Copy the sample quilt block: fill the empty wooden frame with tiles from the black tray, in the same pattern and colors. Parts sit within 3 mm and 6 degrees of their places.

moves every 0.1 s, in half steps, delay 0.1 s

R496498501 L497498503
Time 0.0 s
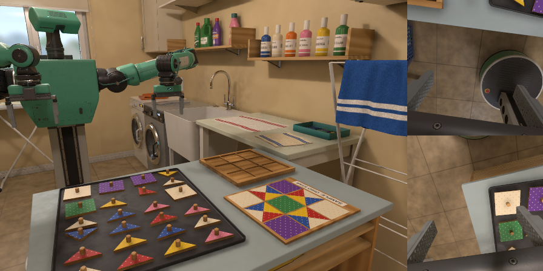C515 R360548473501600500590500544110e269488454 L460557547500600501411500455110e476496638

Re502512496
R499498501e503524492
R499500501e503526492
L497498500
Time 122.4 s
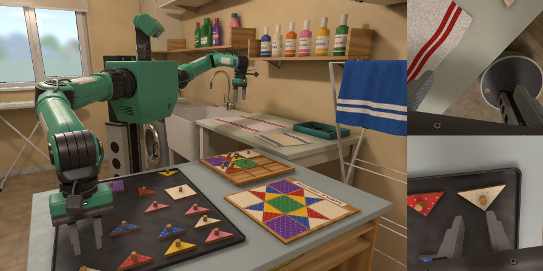C515 R437594374500600501413501451031e388525454 L552557656500600501451500413110e514497741

R492516488
R499512499
hold
hold
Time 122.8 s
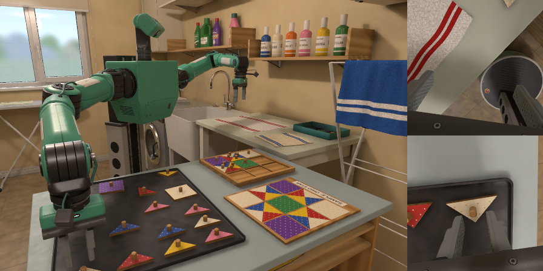C515 R435598371500600500413500451031e393528454 L552557656500600501451500413110e514497741

hold
hold
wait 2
R502496506
hold
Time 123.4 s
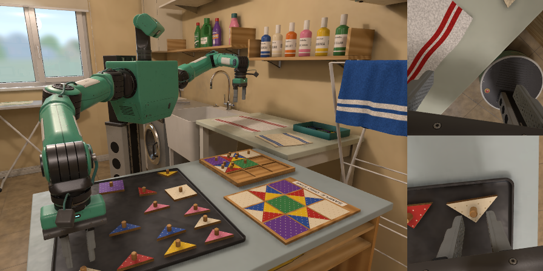C515 R435598371500600500413500451031e393528454 L552557656500600501451500413110e514497741

hold
hold
R498514504
R498530504
R500530503
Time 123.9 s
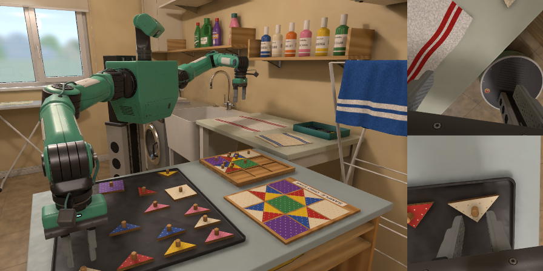C515 R436599372500600500413500451031e393528454 L552557656500600501451500413110e514497741

R500520503500500500469
hold
R499500501
hold
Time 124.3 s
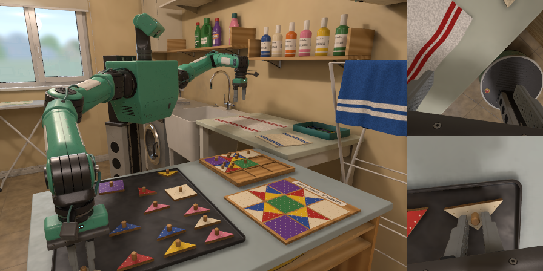C515 R436604372500600500413500451011e394531454 L552557656500600501451500413110e514497741

R500494503
R498472504
R500448506
R509438516500496500500
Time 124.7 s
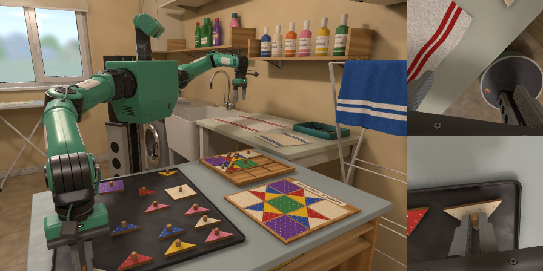C515 R436602372500600500413500451011e394530454 L552557656500600501451500413110e514497741

R522446531500492500500
R538462552500486500500
R554474570501482499500
R568484589501476499500
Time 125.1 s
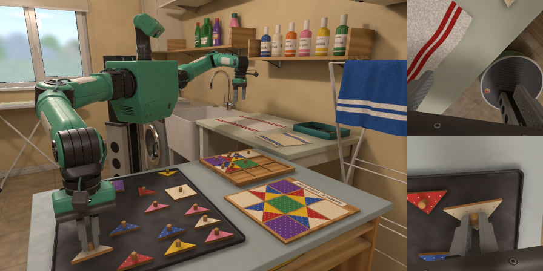C515 R440592378500600499416500446011e387525454 L552557656500600501451500413110e514497741

R578490602501472499500e486488502 Le501496499
R583492608501472501500
R583492608503472500500
R583494608501472499500
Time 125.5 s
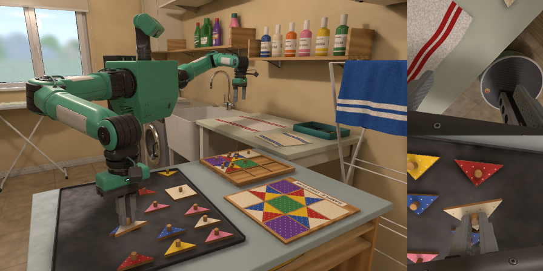C515 R456589397500600499427499432011e382523454 L552557656500600501451500413110e514497741

R582496607501470499500
R583496608501470499500
R583496608503472500500e547492496 Le500496500
R583496608501472501500
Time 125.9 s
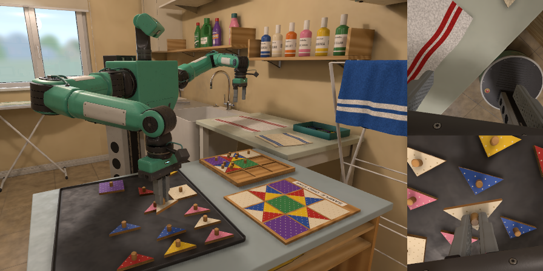C515 R473589419500600499443500418011e386523454 L552557656500600501451501413110e514497741

R582494607500472500500
R582496607501470499500
R583496605501470499500
R583498605500472500500e580494506
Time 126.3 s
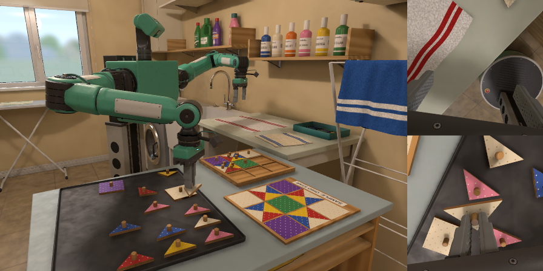C515 R490588442500600500461500408011e398522453 L552557656500600501451500413110e514497741

R582500607500472500500e586494509
R580498605501472499500e590498514
R580498605501470499500e591500518
R582500604500470500500e598498526
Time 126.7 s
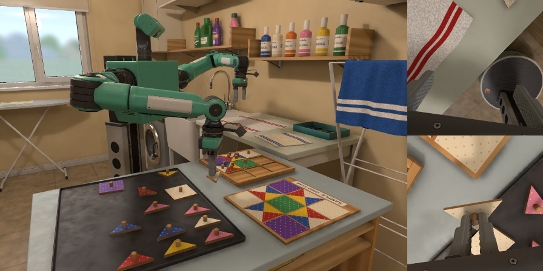C515 R508588464500600500481500402011e416521455 L552557656500600501451500413110e514497741

R583500605500472500500
R580502605500472500500
R580498605500472497500
R579502604500472497500
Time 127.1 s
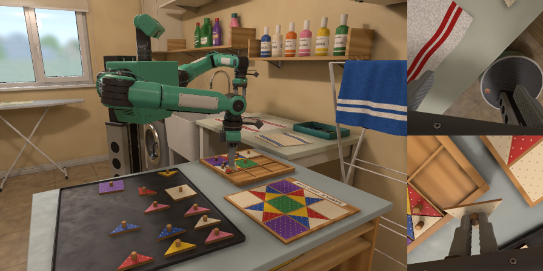C515 R525588486499600500502500400011e436521462 L552557656500600501451500413110e514497741

R582502604501472499500
R582504604500470500500
R582502604500470500500
R580504605500472497500e593506581
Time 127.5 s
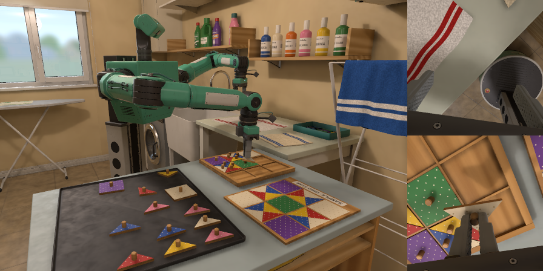C515 R542589508499600500523500403011e457523474 L552557656500600501451500413110e514497741

R578504602500472497500e588504587
R570506591500474497500
R561508577500478500500
R543512558501484499500
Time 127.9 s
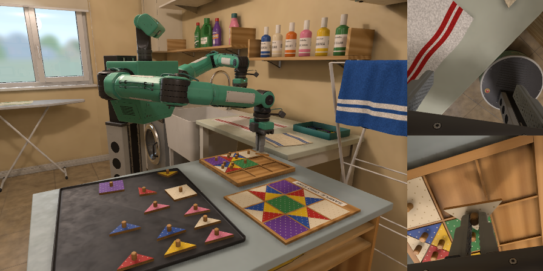C515 R559591529499600500542500409011e475524491 L552557656500600501451500413110e514497741

R529514539500490497500
R513514518
R501510504499498499500
R497506500
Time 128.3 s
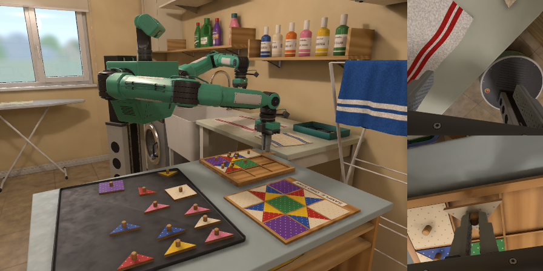C515 R566594539500600500550500413011e481526501 L552557656500600501451500413110e514497741

hold
hold
hold
hold
R497498497
